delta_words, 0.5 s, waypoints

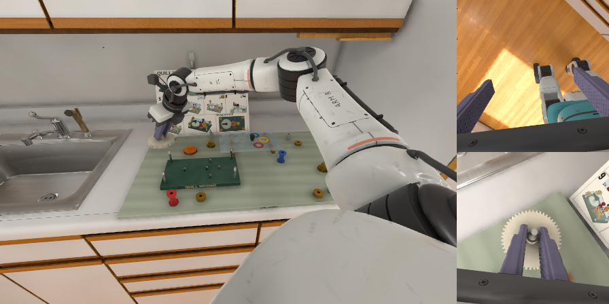R -251 342 601, -49 81 32, 55 0 84, 18. L -314 199 -83, 0 100 0, 62 0 78, 128. Base. Head -51 35. Camera 443, 0 57 82, 100 0 0

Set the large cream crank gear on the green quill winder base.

R right 71 up 49 near 74 tipnear 1 cw 9 tipright 2 close 18 L right 0
